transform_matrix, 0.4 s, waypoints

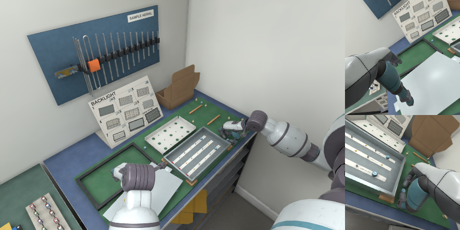R 512 -390 859, 0 1 -100, 100 -9 0, 10, tips 24 37 133, 26 80 136, 8 54 93. L 592 241 1010, 0 -1 -100, -100 0 0, 119, tips 21 14 152, 30 -130 154, 6 -130 154. Base. Camera 162 448 1783, 52 -54 -65, -71 -70 1
right matrix: 0.087 0.996 -0.001 0.512 0.996 -0.087 0.009 -0.390 0.009 -0.001 -1.000 0.859; gripper: 0.010; thumb: 0.024 0.037 0.133; index: 0.026 0.080 0.136; middle: 0.008 0.054 0.093
left matrix: -0.004 -1.000 0.001 0.592 -1.000 0.004 -0.006 0.241 0.006 -0.001 -1.000 1.010; gripper: 0.119; thumb: 0.021 0.014 0.152; index: 0.030 -0.130 0.154; middle: 0.006 -0.130 0.154
base: 0.000 0.000 0.000

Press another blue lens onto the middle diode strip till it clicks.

right matrix: 0.085 0.996 -0.004 0.511 0.996 -0.085 0.008 -0.389 0.007 -0.004 -1.000 0.860; gripper: 0.007; thumb: 0.024 0.039 0.133; index: 0.026 0.076 0.135
left matrix: -0.004 -1.000 0.002 0.592 -1.000 0.003 -0.005 0.241 0.005 -0.002 -1.000 1.011; thumb: 0.021 0.013 0.152
